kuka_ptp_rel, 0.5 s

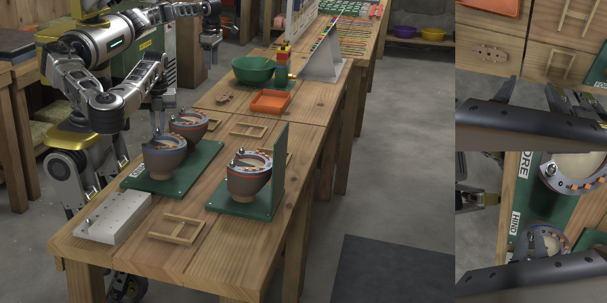R joints 76 41 -77 135 -95 100 -22, 289 -117 1006, 0 0 -100, 91 42 0, 13. L joints 134 95 -121 125 -86 103 28, 300 390 1063, 0 0 -100, -7 -100 0, 60. Torso joints 468. Base. Camera 864 -1457 1653, -23 87 -44, 96 27 2

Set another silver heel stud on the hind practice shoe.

R: PTP_REL {A1 -0.91, A2 -0.07, A3 1.26, A4 0.19, A5 -0.08, A6 0.85, A7 62.29}
R: GRIP(0.0)
L: PTP_REL {A1 0.16, A2 -0.09, A3 0.19, A4 -0.06, A5 0.24, A6 0.26, A7 0.05}
SET_torso({t1 -1.7})
